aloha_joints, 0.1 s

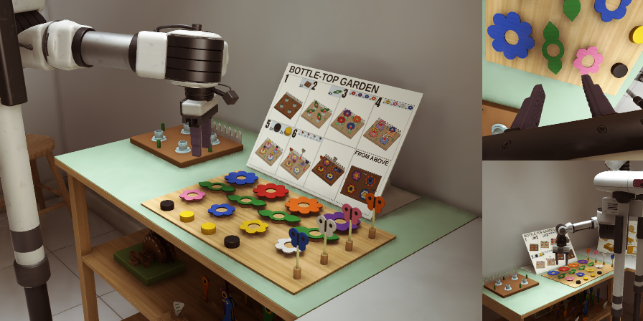R joints 78 90 -101 124 -97 81 -64, 616 -114 119, 0 -1 -100, -94 -34 1, 52. Torso joints 682. Base. Camera -360 -993 601, 73 57 -37, 61 -79 0
[1.366, 1.566, -1.766, 2.167, -1.687, 1.420, -1.110, 0.47, 0.682, 0.000, 0.000, 0.000]

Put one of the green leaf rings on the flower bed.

[1.368, 1.504, -1.846, 2.068, -1.775, 1.362, -1.075, 0.47, 0.682, 0.000, 0.000, 0.000]
